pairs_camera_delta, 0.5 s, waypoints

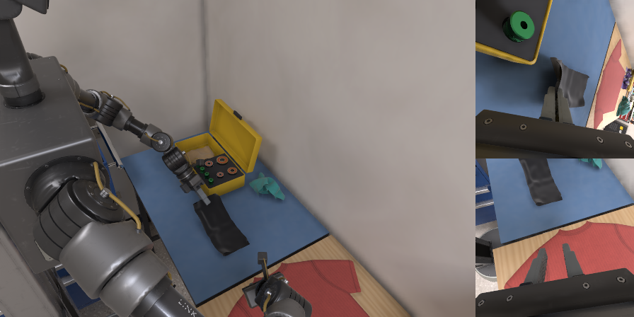R 61 361 993, -12 20 97, 92 -35 19, 29. L -123 168 1353, 55 80 25, 47 -4 -88, 2. Base. Camera 1072, 3 -76 -65

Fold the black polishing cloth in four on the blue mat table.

R: position x=+3 y=+1 z=-2 rotation rx=+0.0 ry=-0.1 rz=+0.3 | L: position x=+4 y=-1 z=-8 rotation rx=+1.9 ry=-0.5 rz=+1.4 grip=-2 | base forward=+0 left=+0 turn_left=+0.0
